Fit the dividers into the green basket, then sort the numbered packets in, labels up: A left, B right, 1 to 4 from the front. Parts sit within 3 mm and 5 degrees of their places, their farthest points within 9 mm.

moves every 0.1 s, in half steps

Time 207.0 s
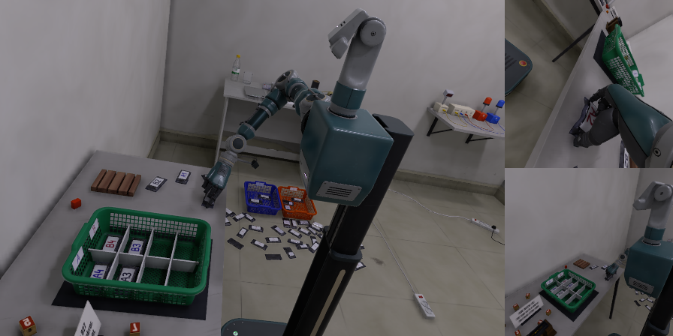C529 R499692521470595503488499401055t515499626i515595626m506543573r490540566l478539559e558591585

Rt501506500i501494500m500500497r500500497l501500497
Rm500500497
R501498496t500503499r500501498l500501498
Rt500503500i500499500l500501499
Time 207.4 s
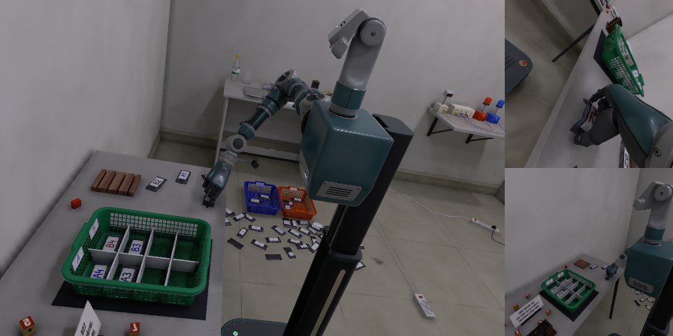C529 R499692521470595503488499401048t515503626i515590626m506543570r490540562l479539556e558591585

R503496493t500504500i500498500
Rt500505500i500496500m500500499r499501499
R501494496t500505500i500494500r499501498l500500499
Rt500506500i500493500m500501498
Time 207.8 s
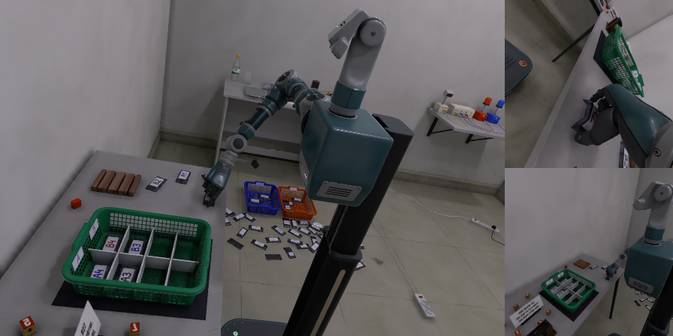C529 R499692521470595503488499401043t515507625i515587626m506543569r490541561l479540555e558591585

R501494496t500508500i500492500m500501498r500500498l500500498
Rt500510499i500491499m500501498l500501498
Rt500510498i500491499m500500498r500501498
Rt501515497i501486497m500500498r500501498
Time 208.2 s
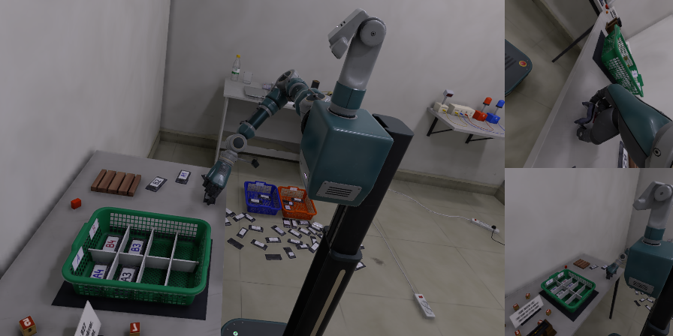C529 R499691521470595503488499401032t515515625i515579626m506545566r490541559l478541553e558591585

Rt501515497i501485497m500500498r500501498l501500499
Rt500509499i500491499m500500498r500501498l500501498
Rt500503500i500497500
Rt499498501i499502501m501500500r499500500l501500500
